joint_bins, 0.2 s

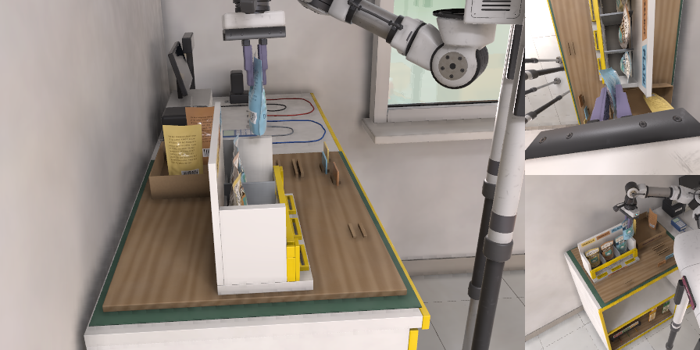R joints 12 112 -73 95 -61 95 -31, 594 341 287, -8 14 -99, 86 50 0, 12. Torso joints 627. Base. Camera 231 1289 527, 32 -86 -40, -94 -34 -3

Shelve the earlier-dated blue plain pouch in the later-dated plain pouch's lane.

119 123 123 131 121 123 147 24 129 128 128 128
